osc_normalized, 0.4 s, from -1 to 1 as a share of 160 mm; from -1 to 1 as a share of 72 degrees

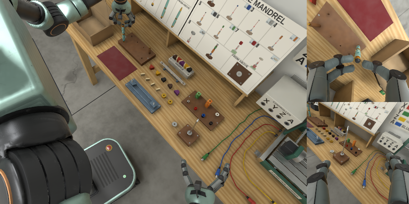R 409 -351 192, 75 55 -36, 66 -65 39, 126, tips 0 -75 146, 12 74 147, -12 74 147. L 512 428 141, -1 4 -100, -81 58 3, 15, tips 0 17 130, 12 -17 131, -12 -14 130. Base. Camera 170 -336 927, 27 35 -90, 84 -54 4

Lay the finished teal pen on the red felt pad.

[0.000, 0.000, 0.000, 0.000, 0.000, 0.000, -1.00, 0.000, 0.000, 0.000, 0.000, 0.000, 0.000, 0.000, 0.000, 0.000, -0.002, -0.004, -0.012, 0.000, 0.000, 0.000, 0.90, 0.000, -0.032, -0.004, 0.000, 0.028, -0.002, 0.000, 0.022, 0.007, 0.000, 0.000, 0.000]
